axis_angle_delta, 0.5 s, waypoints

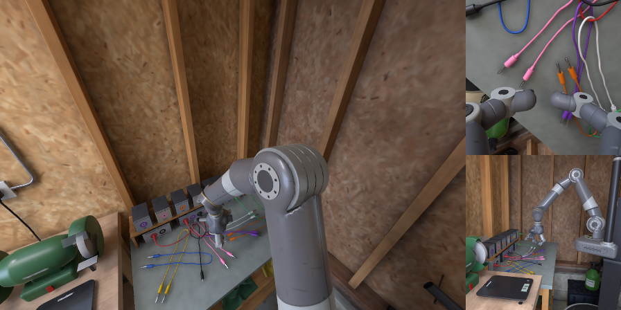R 498 147 133, 8 -12 -99, 99 -14 10, 16, tips 0 -21 158, 30 122 159, 0 19 160, -30 123 159. Base. Camera 30 147 847, 86 -9 -49, -11 -99 0

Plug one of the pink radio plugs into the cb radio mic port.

position: -1.0 -1.5 -4.6; rotation: 0.07 0.06 -1.00 35.5; gripper: 1.7; thumb: 0.0 0.0 0.0; index: 0.0 0.3 -0.3; middle: 0.0 0.0 0.0; ring: 0.0 0.2 -0.2
base: 0.0 0.0 0.0
